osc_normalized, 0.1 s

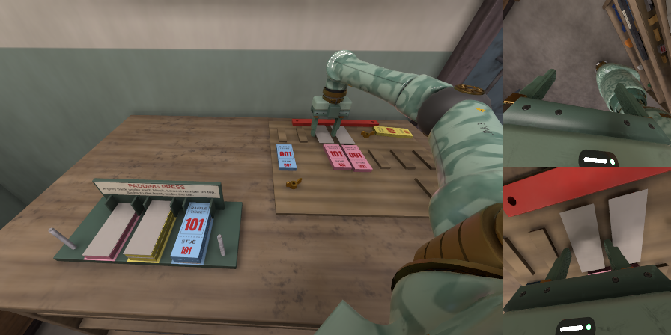R 519 -608 29, 0 -1 -100, -63 -78 1, 62. L 320 403 58, 0 0 -100, 0 -100 0, 110. Base. Head -37 41. Camera 200 -50 385, 60 -45 -66, -60 -80 0

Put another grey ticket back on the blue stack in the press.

[-0.001, -0.003, -0.002, 0.000, 0.000, 0.000, 0.18, 0.000, 0.000, 0.000, 0.000, 0.000, 0.000, -1.00, 0.000, 0.000, 0.000, 0.000, 0.000]
